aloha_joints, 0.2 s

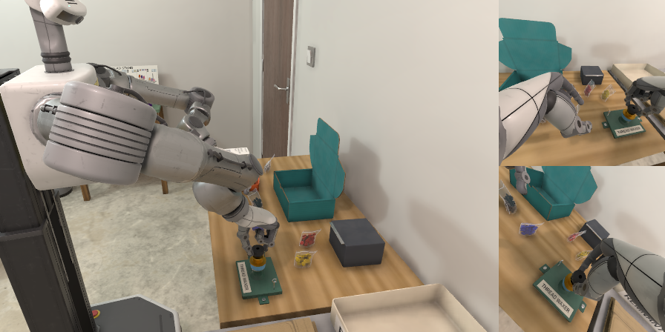R joints 80 95 -104 127 -135 37 -111, 474 -359 98, -1 1 -100, 99 11 0, 13, tips 15 31 134, 18 71 135, 7 49 68, -11 46 60. L joints 70 27 -90 128 13 -73 138, 472 -169 162, -3 -63 -78, -100 5 0, 24, tips 14 -23 134, 17 -79 135, 7 -47 80, -11 -44 71. Torso joints 722. Base. Camera 260 -990 636, 27 87 -42, 95 -30 -1
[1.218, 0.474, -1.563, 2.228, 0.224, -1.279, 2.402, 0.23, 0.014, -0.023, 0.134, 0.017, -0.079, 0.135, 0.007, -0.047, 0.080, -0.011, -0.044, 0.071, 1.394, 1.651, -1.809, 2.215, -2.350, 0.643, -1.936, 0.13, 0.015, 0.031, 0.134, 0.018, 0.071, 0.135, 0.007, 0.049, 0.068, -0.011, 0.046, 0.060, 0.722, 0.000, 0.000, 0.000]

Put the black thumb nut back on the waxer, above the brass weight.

[1.217, 0.475, -1.563, 2.226, 0.225, -1.277, 2.401, 0.23, 0.014, -0.022, 0.134, 0.017, -0.079, 0.135, 0.007, -0.047, 0.080, -0.011, -0.043, 0.070, 1.345, 1.542, -1.696, 2.293, -2.426, 1.080, -1.433, 0.00, 0.020, 0.057, 0.125, 0.021, 0.044, 0.125, 0.007, 0.048, 0.068, -0.011, 0.046, 0.060, 0.723, 0.000, 0.000, 0.000]
